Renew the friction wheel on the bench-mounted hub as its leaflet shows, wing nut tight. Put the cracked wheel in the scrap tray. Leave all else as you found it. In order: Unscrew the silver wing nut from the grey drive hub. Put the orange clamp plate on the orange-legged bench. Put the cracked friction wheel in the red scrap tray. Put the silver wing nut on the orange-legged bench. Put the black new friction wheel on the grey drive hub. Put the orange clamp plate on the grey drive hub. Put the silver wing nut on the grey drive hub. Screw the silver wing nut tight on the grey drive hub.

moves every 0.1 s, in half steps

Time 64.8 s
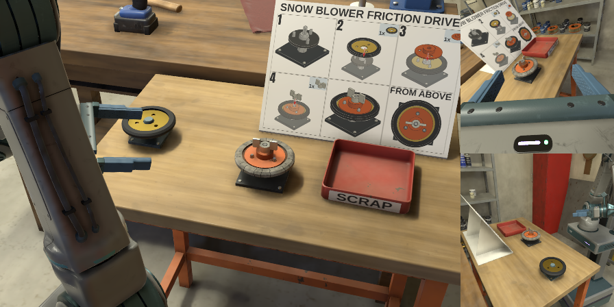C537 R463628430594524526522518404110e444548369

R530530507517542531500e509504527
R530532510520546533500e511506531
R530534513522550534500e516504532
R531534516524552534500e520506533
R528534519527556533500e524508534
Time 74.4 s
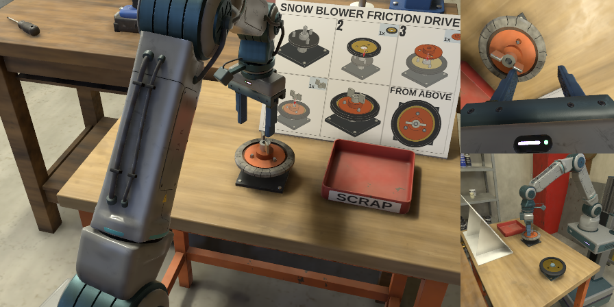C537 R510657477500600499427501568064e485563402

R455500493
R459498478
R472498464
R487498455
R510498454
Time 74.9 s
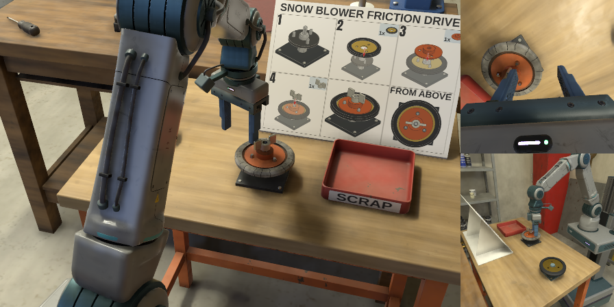C537 R502657472500600500426500568063e481559396

R526500462
R538500476
R543500483
R541500479
R534500476
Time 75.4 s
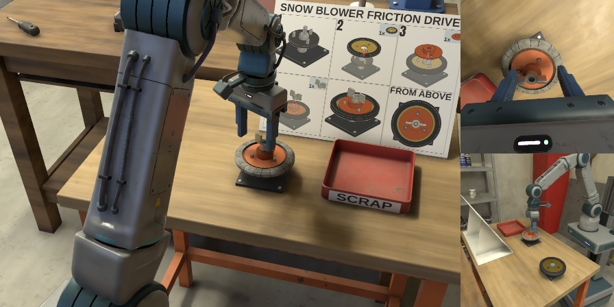C537 R511657465500600500427500568063e483558393

R528504493
R522510514
R514512518
R505508506
hold
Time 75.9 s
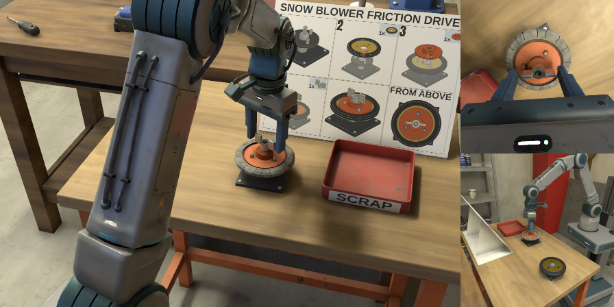C537 R515659466500600500427500568064e485559395

R500502500
hold
hold
R500500500500500500476
hold
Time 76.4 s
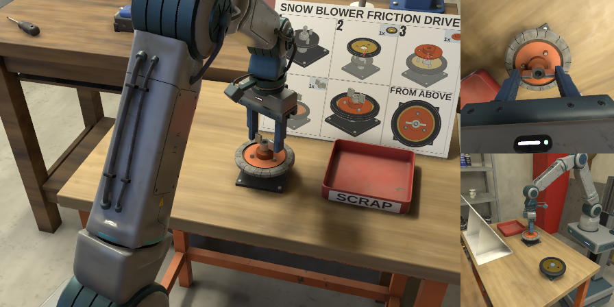C537 R515659466500600500427500568051e485559395

hold
hold
R501500498500492500500
R501498498500454500500
R501498498500412500500
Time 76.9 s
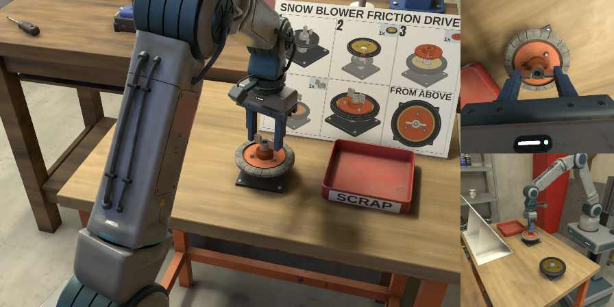C537 R515659466500600500414500551051e486559394

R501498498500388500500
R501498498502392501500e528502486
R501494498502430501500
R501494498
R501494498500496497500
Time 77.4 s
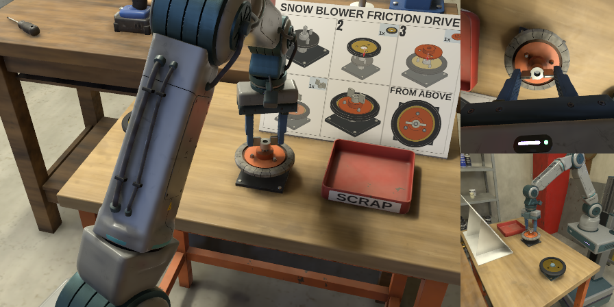C537 R515659466499600500400499491051e491560392

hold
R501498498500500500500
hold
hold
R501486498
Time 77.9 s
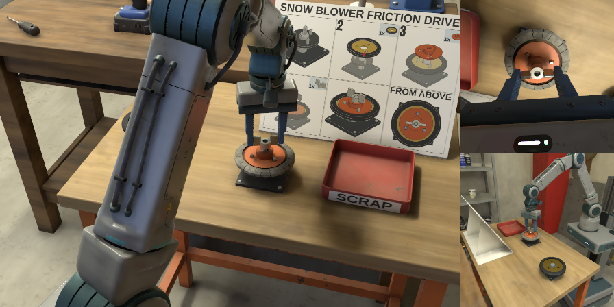C537 R515658466500600500400500491051e491560392

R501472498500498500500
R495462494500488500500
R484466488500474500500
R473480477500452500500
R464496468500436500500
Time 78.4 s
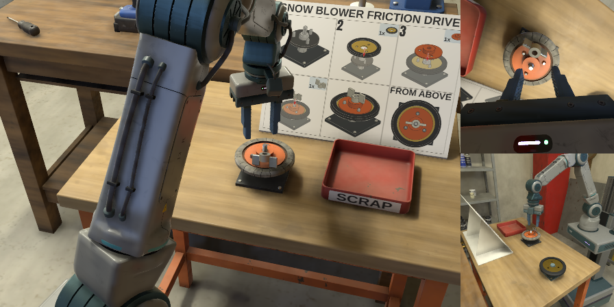C537 R512651463500600500404500473044e488557387

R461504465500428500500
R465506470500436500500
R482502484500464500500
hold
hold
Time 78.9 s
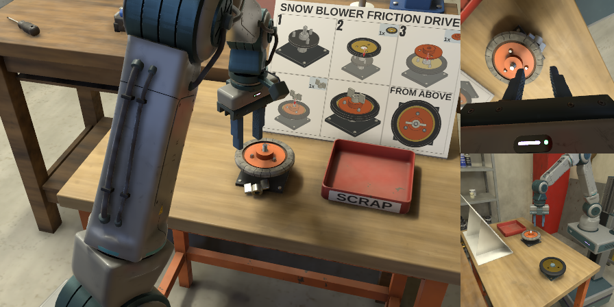C537 R506652457500600500423500436040e486554382

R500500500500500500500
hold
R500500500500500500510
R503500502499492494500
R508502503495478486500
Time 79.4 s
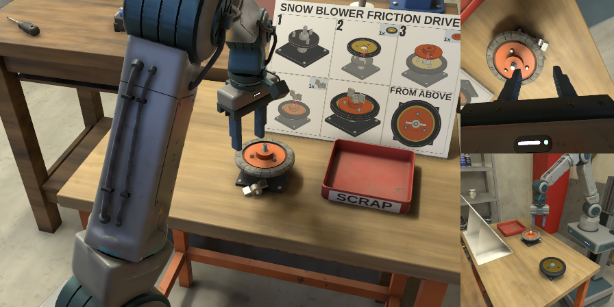C537 R507652458503600499426502432050e486554382

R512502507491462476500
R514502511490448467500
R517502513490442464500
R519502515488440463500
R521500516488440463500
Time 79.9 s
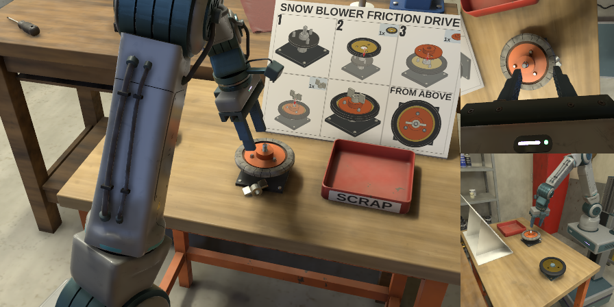C537 R511653461533594498468509406050e482554386

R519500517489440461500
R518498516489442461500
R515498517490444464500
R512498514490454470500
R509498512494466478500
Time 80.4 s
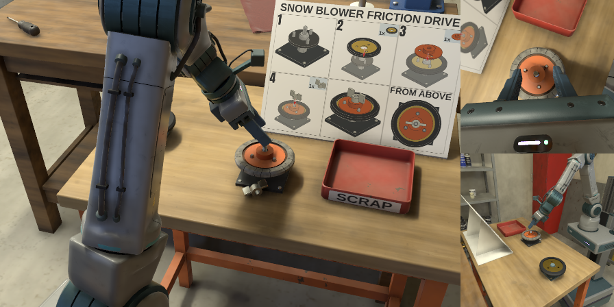C537 R515652465556582510514503401050e478554387

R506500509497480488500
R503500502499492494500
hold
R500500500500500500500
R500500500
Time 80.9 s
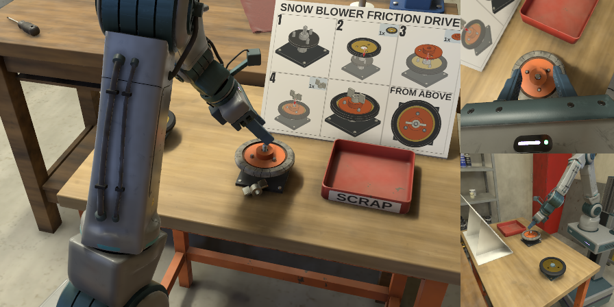C537 R515652466560579514523500403050e477554387

hold
R503510500
R508528503
R509540504
R506544505
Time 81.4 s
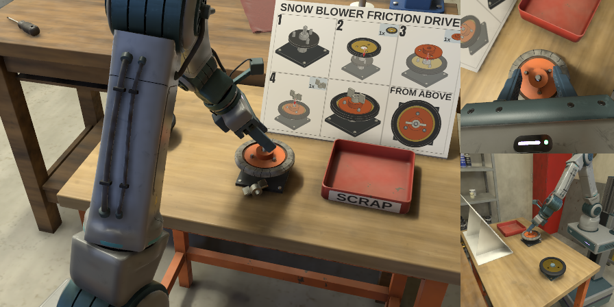C537 R517658466560579514523500403050e479555390

R505538504
R503532502
R500520500
hold
R500502500
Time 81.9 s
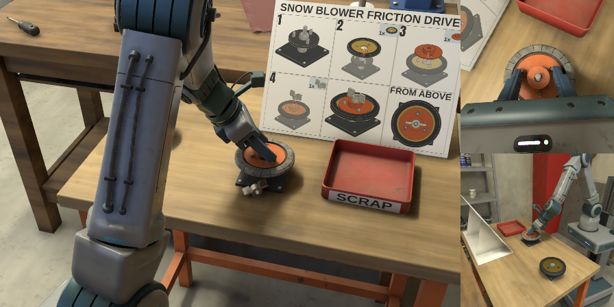C537 R517664467560579514523500403050e481558395

R501500498500500500475
hold
hold
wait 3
R500476500
R499452502
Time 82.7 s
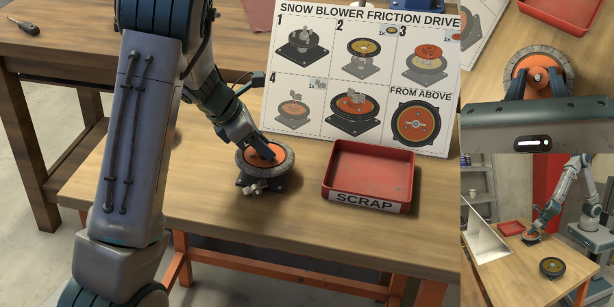C537 R517664467560579514523500403036e480557394

R489436504500498500500
R474440508500494500500
R443466515500490500500
R415494523501486498500
R399512526500482497500
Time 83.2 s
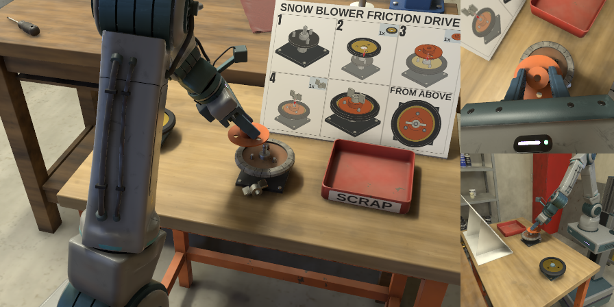C537 R506652470559579518529500404036e475554389

R395516525500480500500
R399526523499482502500e488512529
R410540522500484500500
R442566516500490500500
R470582507
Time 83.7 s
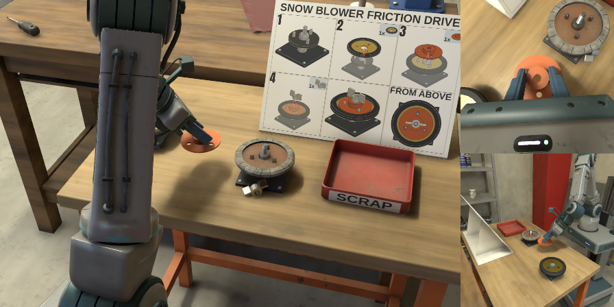C537 R483661476556578527543500410036e471558398

R492576501
R498556499500498500500
R501538498
R501528498
R500514500
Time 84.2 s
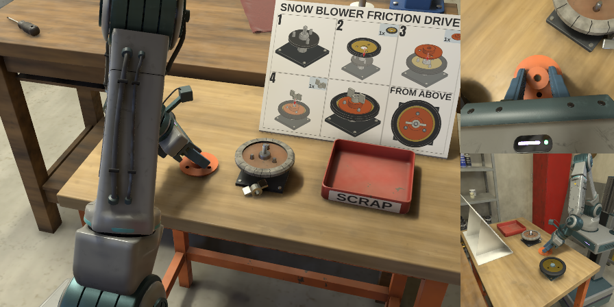C537 R482676476556578527544500410036e472564407

hold
hold
hold
R501500498500500500514
hold
hold
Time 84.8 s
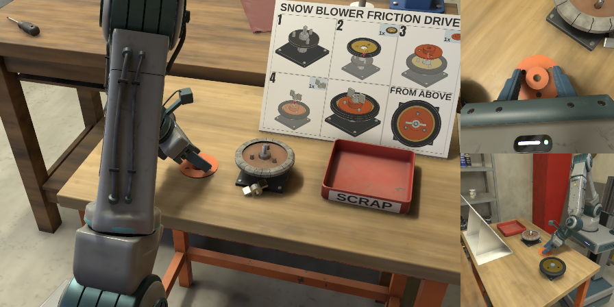C537 R482676476556578527544500410050e472564407

R500500500
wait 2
R500474500
R500444500
R504414498502502501500
R510406493503506502500
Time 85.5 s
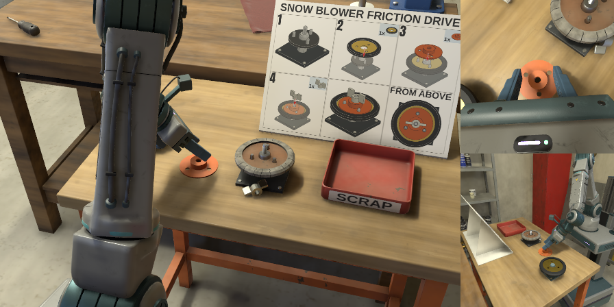C537 R482666476556578527544500410050e471560401

R531418479508516503500
R551440463514524505500
R562468455517530508500
R565488451518532509472
R566500453517532508500
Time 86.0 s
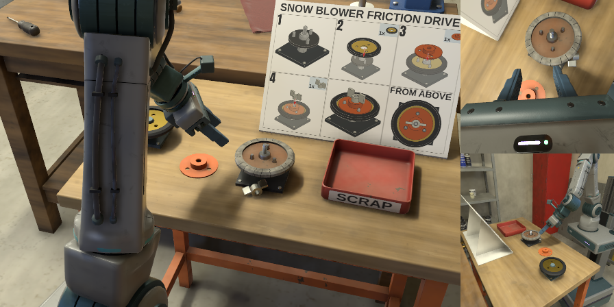C537 R493653468557579525526512404050e471552385

R566500453517532508500
R568500451517534508500
R565498451517532508500
R553500460514526508500
R540500470511520506500
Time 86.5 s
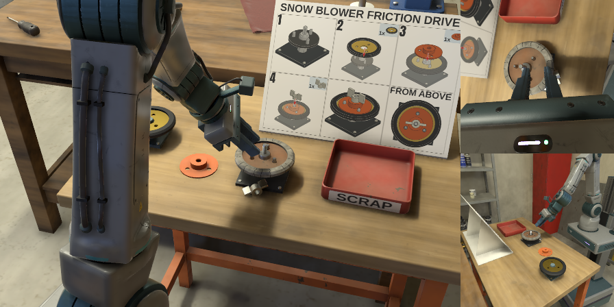C537 R511653455557579521495529404022e471549377

R522500484506512502500
hold
hold
R500500500
R501504498
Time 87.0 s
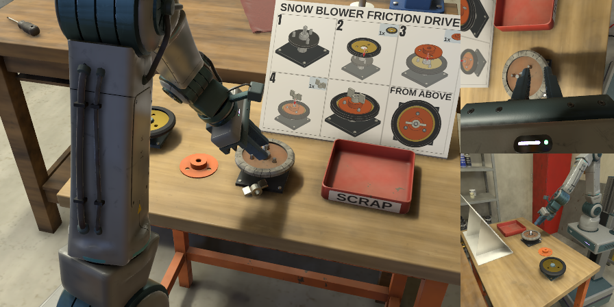C537 R514653453557579520490531406022e471549376

R504518498
R508534499
R510544500
R508544499
R506536499
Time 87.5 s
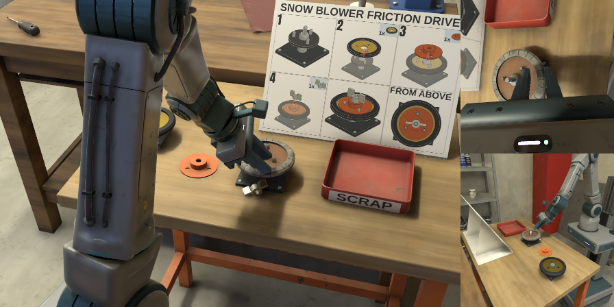C537 R516662452557579520490531405022e474551381

R503528500
R500516500
R498506499
hold
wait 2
R500502500
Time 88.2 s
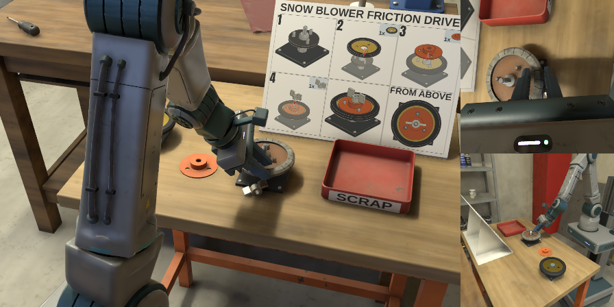C537 R516665452557579520490531405022e475552384

R502506501
R502510501
R500510500
R500510497e511504506
R500500500
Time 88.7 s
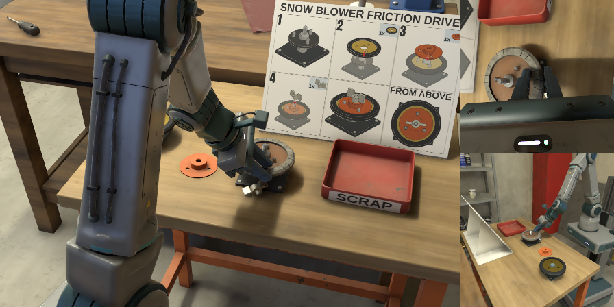C537 R516667452558579521490532406022e476553385

hold
hold
hold
hold
hold
R500498497500500500478
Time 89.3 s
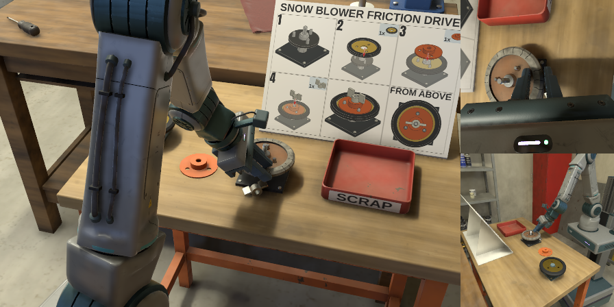C537 R516666453557579520490531406022e477553385

hold
hold
hold
hold
hold
hold
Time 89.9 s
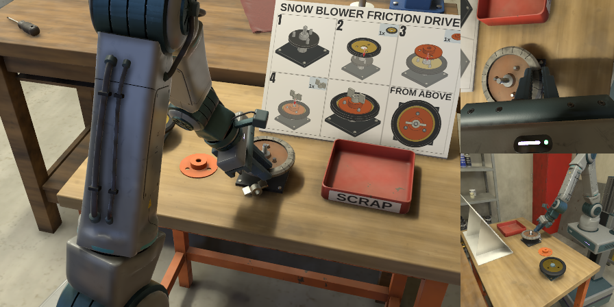C537 R516666452557579520490531405015e477553384

R502482501
R502464501
R500446500
R504442501
R526444499500504500500
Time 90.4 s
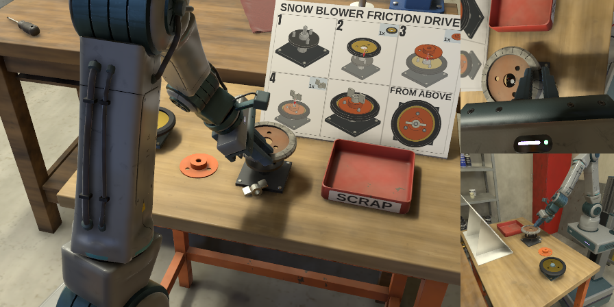C537 R517656452557580520490531405015e474550378

R555454497499506502500
R586476493497510500500
R603494491497512500500
R609506490497514500500
R609506490497514500500
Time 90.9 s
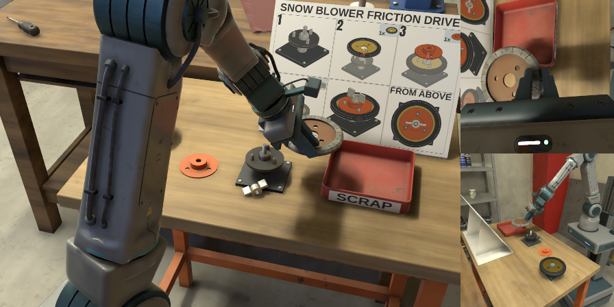C537 R537652450558581512481527406014e480551379

R609504490497512500500
R609504490497512500500
R604510489497512500500
R592518492498512499500
R559528495
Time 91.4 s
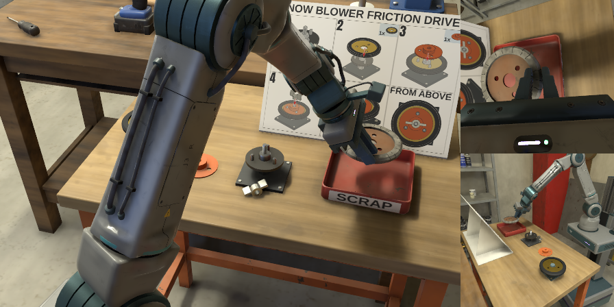C537 R565655448557582502470523408014e493558385

R527534498501502498500
R506522499
hold
R497498500
hold
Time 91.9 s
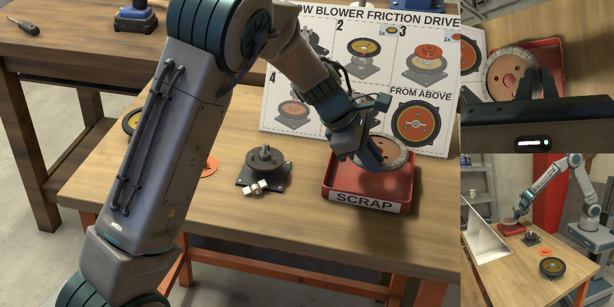C537 R568660447558582501469524408014e496560388

hold
hold
R498516503
R494534505
R494548505
R495548504
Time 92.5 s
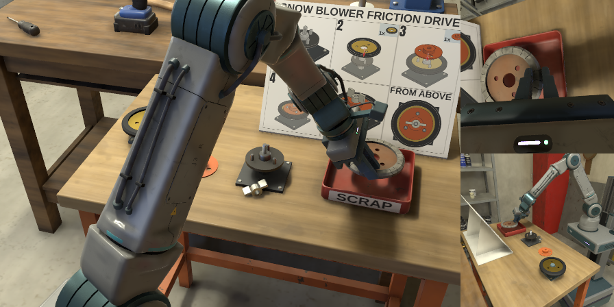C537 R567665448558582502469524408014e497562391

R497542500
R498534499
R500524500
R500518500
hold
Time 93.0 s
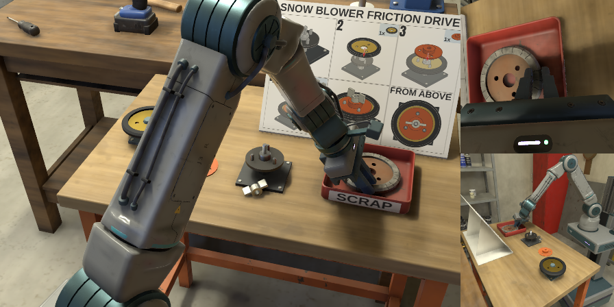C537 R567675449558582502469524408014e499565396

R500502500
hold
hold
R500498500
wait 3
R500500500500500500510
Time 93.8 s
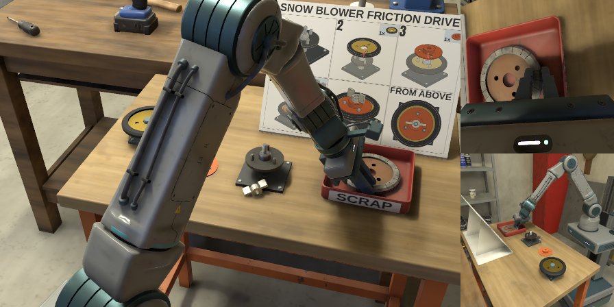C537 R567675449558582502469524408014e499565396

R500500500500500500507
hold
hold
hold
hold
R500474500
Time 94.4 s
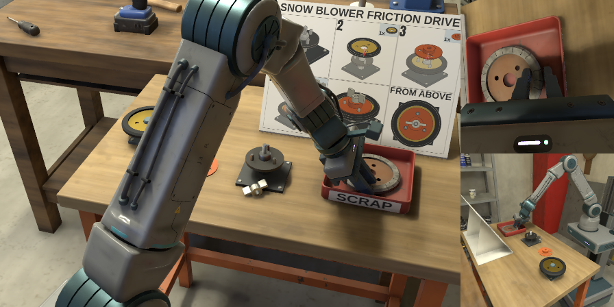C537 R567675449558582502469524408021e499565396

R500446500502502501500
R498414499502504501500
R493406500504510505500
R478424499509536517500
R461454498517562531500
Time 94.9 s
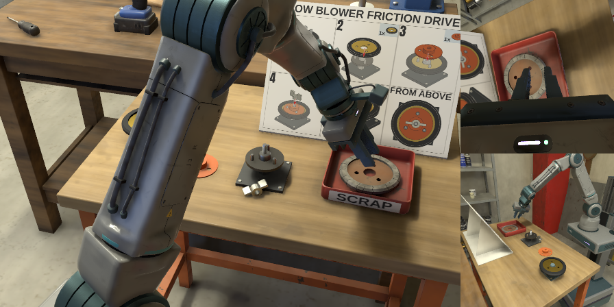C537 R564655448551586497452525416021e495559387

R450484500522576540500
R444496500524582541539
R443502502524584541500
R444502505524584541500
R445500503524586538500
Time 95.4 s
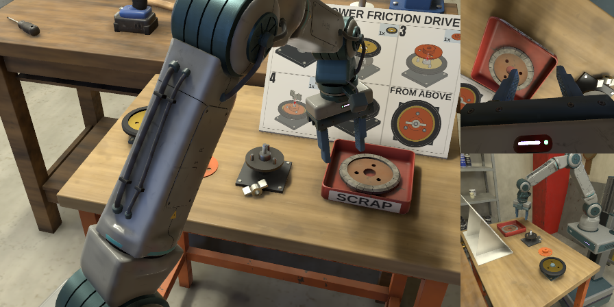C537 R550654449513599494403511477060e498560386

R448500503521590531500
R451500505514592518500
R455500503504594508500
R456500502500596503500
R459500501500596500500
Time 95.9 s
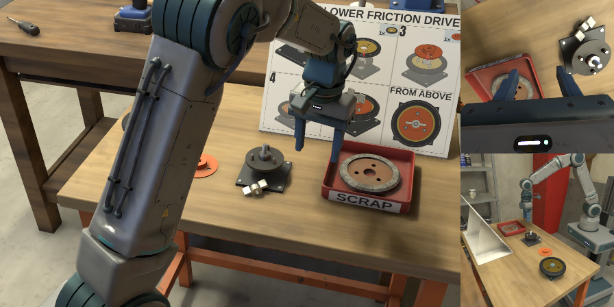C537 R539654449500600500413500550060e493557385

R462500501500596500500
R459500501499596502500
R459502501500596500500
R459504501500594500500
R460508502501594498500
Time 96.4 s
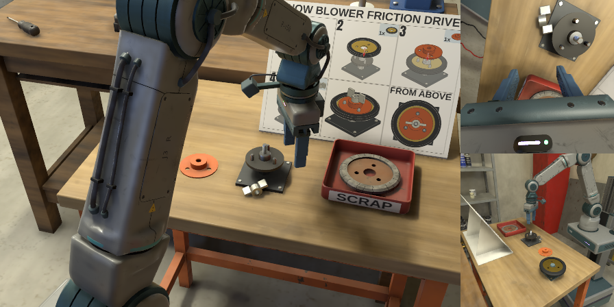C537 R528654450500600501481499598060e484555386

R462512504504596498500
R460516502506596495500
R460516500506596495500e472492494
R462516501506596495500
R464516500506594495500
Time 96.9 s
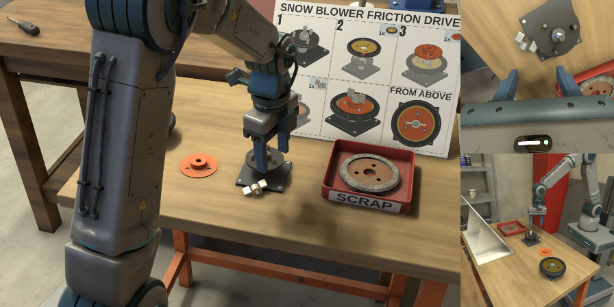C537 R517658450507600504569492572060e476553385

R464516500505588496500
R467514500505578496500
R477510500504560498500
R484506501502540497500
R492504501501522498500
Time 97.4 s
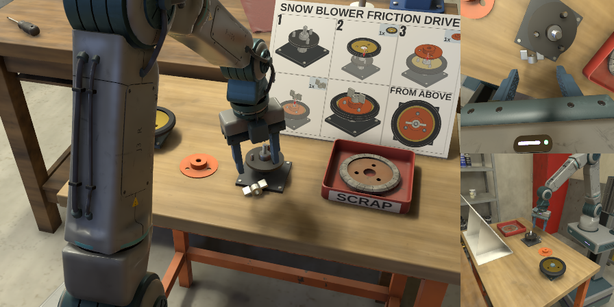C537 R511661450511599503595489527060e470552386

hold
hold
hold
R500520497
R498542496
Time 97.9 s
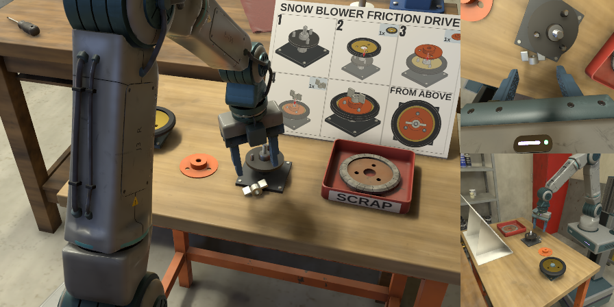C537 R510663450511599503596488524060e470553387

R500550497
R500542500
R500538500
R499534502
R499532502
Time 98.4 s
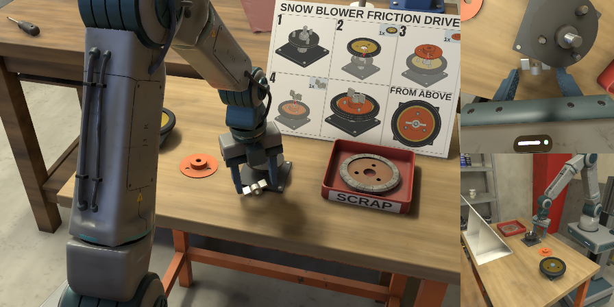C537 R510674450511599503596488524060e472556393

R499528502
R500518500
hold
R500500500
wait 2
R500502500
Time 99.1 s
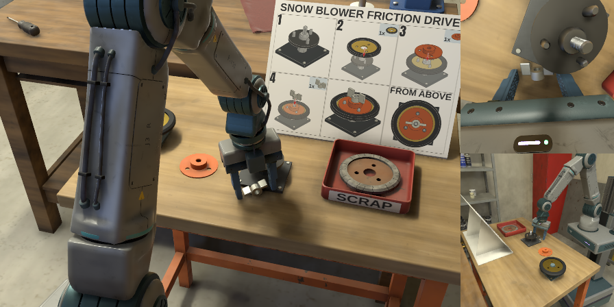C537 R510678451511599503596488524060e472557396

R500506500
R500508500
R500500500
hold
hold
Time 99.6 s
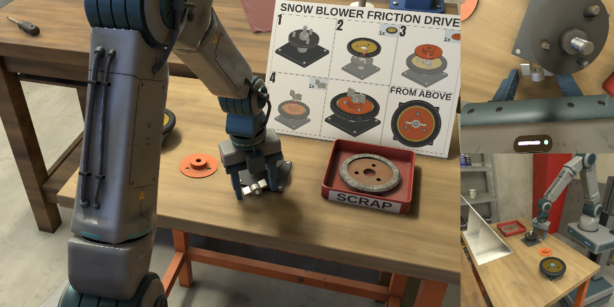C537 R510678451511599503596488524060e473557396

hold
hold
hold
R500500500500500500480
hold
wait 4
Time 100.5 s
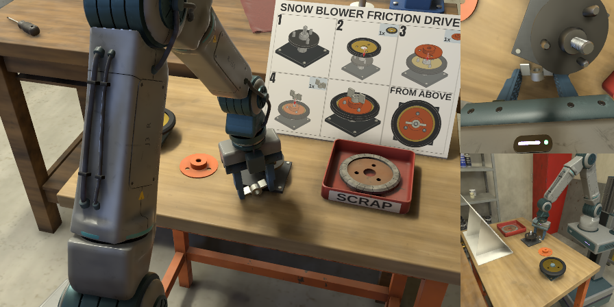C537 R510678451512599503596488524051e472557396

R503496490
R503490480499496502500
R500486477499486502500
R493486482498474503500
R482486484495456506500
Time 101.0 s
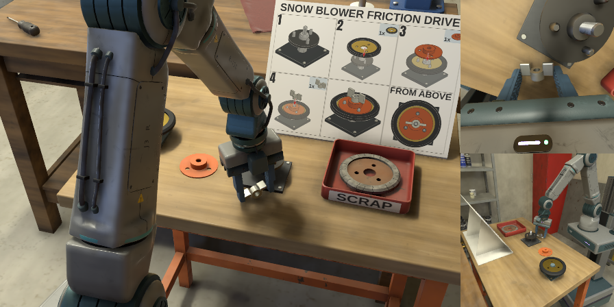C537 R509676446509600503592490537051e473555392

R475482483494440511500
R472480481494430511500
R471482483494428511500
R475488486494426508500
R480492493496426505500
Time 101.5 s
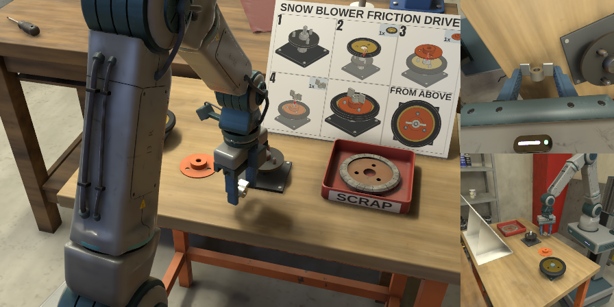C537 R502672442501600500553500585051e475553385

R487496497499426502500
R489496501500424500500
R490498503500424500500
R490498503500426500500
R490498503500426500500
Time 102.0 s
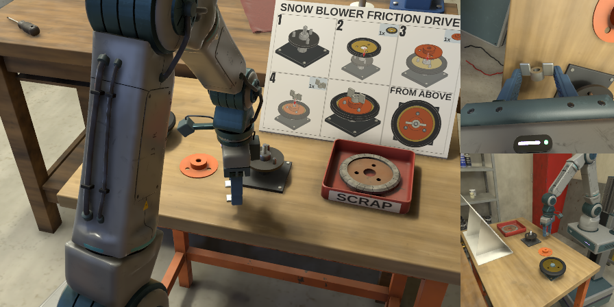C537 R500671443501600500488500599051e477552384

R490498503500426500500
R489498504502426501500
R490498503502426501500
R490498503500424500500
R490498503500424500500
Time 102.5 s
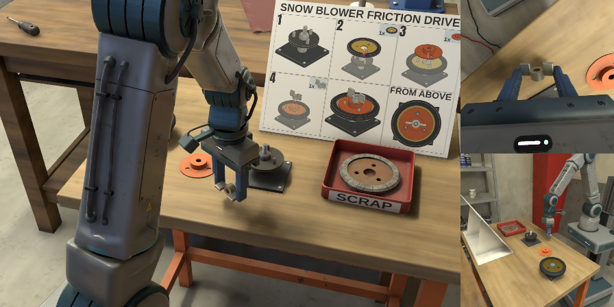C537 R497671443500600500428500569051e478552382

R489498504500426500500
R490498503498426499500
R493500500492428494500
R494502498483430489500
R495504496475434481500
